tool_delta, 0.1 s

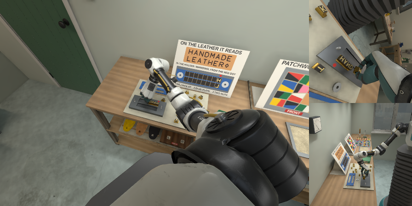R -48 666 501, -32 92 23, -29 14 -95, 4, tips 15 34 124, 16 61 125, 7 45 63, -10 43 55, -22 42 51. Base. Head -38 55. Camera 739, 0 82 57, 100 0 0

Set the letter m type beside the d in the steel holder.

R503499504499500500496t502517494i502483494m500500500r500500500l501500500 B500500500
